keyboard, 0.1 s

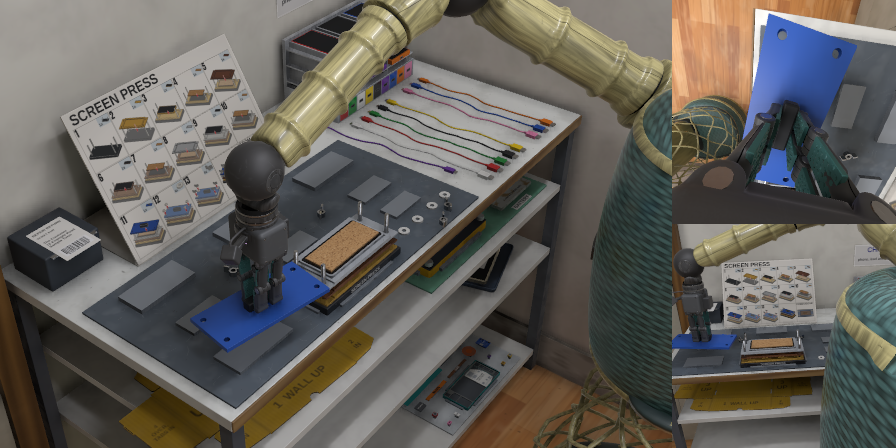R -121 989 1162, 0 100 1, -68 -1 73, 18. Base. Camera 1107, 0 59 81, 100 0 0

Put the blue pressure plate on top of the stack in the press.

> d11 r11 w16 q1 x17
